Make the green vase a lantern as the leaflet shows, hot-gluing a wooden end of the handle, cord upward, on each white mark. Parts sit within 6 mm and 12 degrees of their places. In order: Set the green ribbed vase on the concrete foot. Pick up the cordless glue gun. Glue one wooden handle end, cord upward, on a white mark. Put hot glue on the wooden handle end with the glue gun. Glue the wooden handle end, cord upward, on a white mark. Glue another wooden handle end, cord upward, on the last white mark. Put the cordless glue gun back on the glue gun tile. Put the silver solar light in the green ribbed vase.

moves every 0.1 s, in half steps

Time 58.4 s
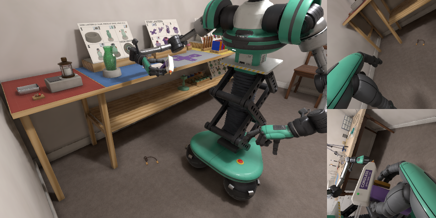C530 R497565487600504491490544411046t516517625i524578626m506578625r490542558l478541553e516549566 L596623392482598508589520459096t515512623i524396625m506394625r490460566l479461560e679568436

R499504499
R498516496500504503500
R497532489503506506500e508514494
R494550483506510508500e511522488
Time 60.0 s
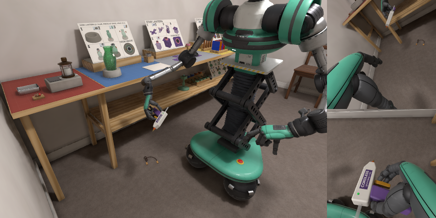C530 R486644488570569481432556453046t515517625i523578625m506578625r490542558l479541552e535571553 L596623392482598508589520459096t515512623i524396625m506394625r490460566l479461560e679568436

R505606556538500536500e552528486
R512600560536496534500e555528486
R518592563535494533500e558526485
R523584566532492530500e562524487
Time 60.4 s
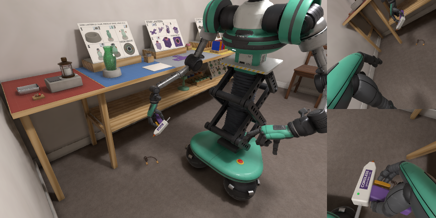C530 R488665501552585502420549465046t515517625i523578625m506578625r490542558l479541552e546577550 L596623392482598508589520459096t515512623i524396625m506394625r490460566l479461560e679568436

R528576567529488527500e562520490
R535570565525486526500e562518492
R537560563523484525500e563514494
R540552560520484522500e561510497
